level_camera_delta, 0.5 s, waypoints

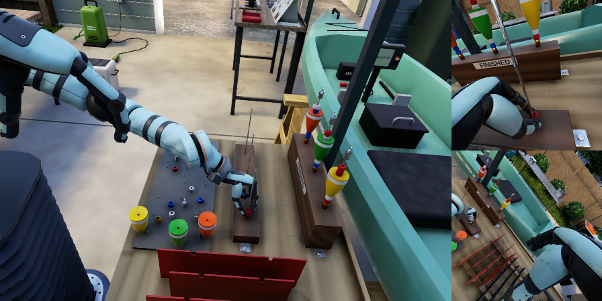R -141 170 230, 0 100 0, 99 0 14, 81, tips 13 -10 103, 18 89 104, 3 90 105. L 97 561 465, 24 87 -44, -88 0 -47, 4, tips 14 -26 104, 14 -48 106, 6 -38 53. Base. Camera 616, 5 63 77, 100 -7 0

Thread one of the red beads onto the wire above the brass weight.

R500500500500500500500 L500499501500500500501t500501500i500499500m500501501 B500500500
